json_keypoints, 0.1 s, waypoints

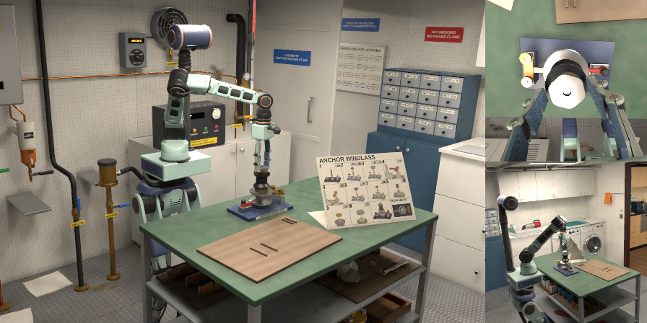R 477 151 1069, 1 0 -100, 27 -96 1, 65. Base. Camera 1873 -1194 1640, -72 64 -28, 66 75 3
{"arm": {"points": [475.2, 151.0, 1188.7, 465.4, 191.5, 1068.4, 488.5, 110.0, 1068.9]}, "base": [0.0, 0.0, 0.000]}

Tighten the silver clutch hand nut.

{"arm": {"points": [474.9, 150.7, 1188.6, 442.3, 175.8, 1068.2, 510.9, 126.2, 1069.1]}, "base": [0.0, 0.1, 0.000]}
